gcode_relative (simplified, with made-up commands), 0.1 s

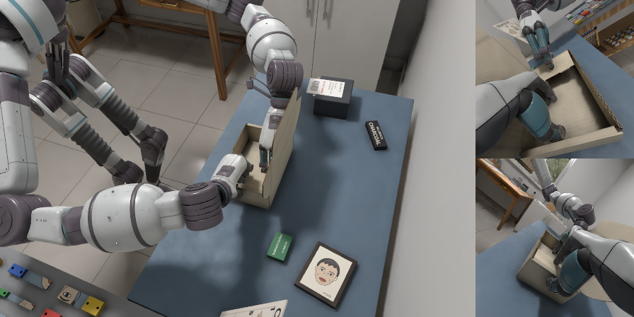R 695 -213 71, 11 35 -93, -4 94 35, 21, tips 22 29 152, 22 88 154, 9 54 91. L 727 -71 23, 1 0 -100, -19 98 0, 64, tips 22 -16 153, 30 -100 154, 6 -101 154. Base. Camera 973 -712 881, -31 55 -78, 91 40 -8

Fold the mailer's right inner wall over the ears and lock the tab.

T1 G91 G1 X-0.4 Y0.4 Z-3.6 A-3.6 B0.0 C-0.5 S0.5
T1 M100 (thumb) -0.5 0.9 0.4
T1 M100 (middle) 0.0 0.0 -2.2
T2 G91 G1 X0.0 Y0.0 Z0.0 A0.0 B0.0 C0.0 S48.9
